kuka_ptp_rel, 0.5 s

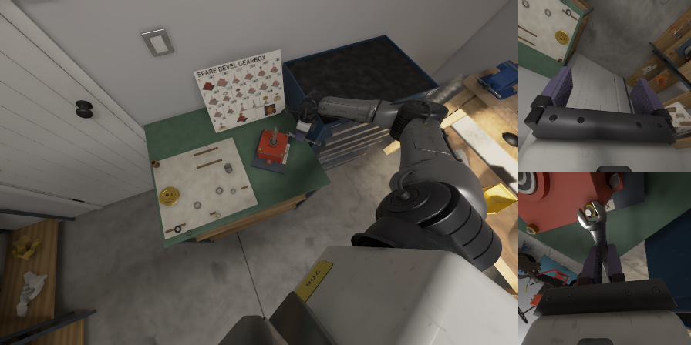R joints 18 69 -39 89 -97 75 -12, 391 -502 938, -11 21 -97, 35 -91 -23, 13. L joints -23 135 28 92 130 -87 21, 487 395 1433, 0 0 -100, 0 100 0, 94. Torso joints 583. Base. Head -45 68. Camera 200 -40 1627, 27 -26 -93, -71 -71 0

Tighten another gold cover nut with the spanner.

R: PTP_REL {A1 -0.63, A2 0.46, A3 -0.29, A4 1.64, A5 -1.53, A6 -1.22, A7 1.60}
R: GRIP(8.1)
